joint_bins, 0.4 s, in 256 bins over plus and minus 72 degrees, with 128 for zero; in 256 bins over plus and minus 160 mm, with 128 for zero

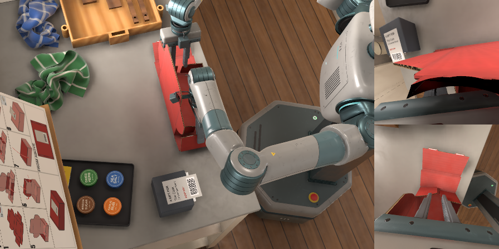R joints 94 23 -92 88 -76 80 -50, 630 -32 73, -9 23 -97, -92 -39 -1, 33. L joints 108 32 -113 109 -77 96 -86, 525 237 72, -15 37 -92, 33 -86 -40, 2. Torso joints 582. Base. Camera 673 848 1616, -6 -39 -92, -99 -11 11

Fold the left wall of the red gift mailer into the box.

128 128 128 128 128 128 128 71 130 120 132 120 133 132 127 0 128 128 128 128
